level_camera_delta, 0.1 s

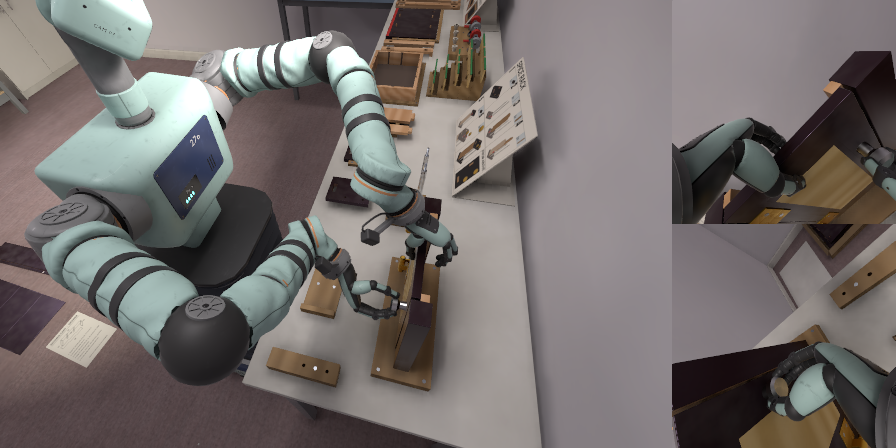R 73 575 248, 97 2 -25, -13 89 -43, 20, tips 9 22 104, 21 54 105, 5 55 105. L 137 517 311, 0 100 0, -97 0 26, 35, tips 12 -16 105, 18 -63 105, 4 -64 105. Base. Camera 795, -5 79 61, 100 6 0

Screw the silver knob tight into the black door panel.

R501501500501500500485t510525491i497488495m500489496 L503500499500500500485t503487498i500500500m500500500 B500500500
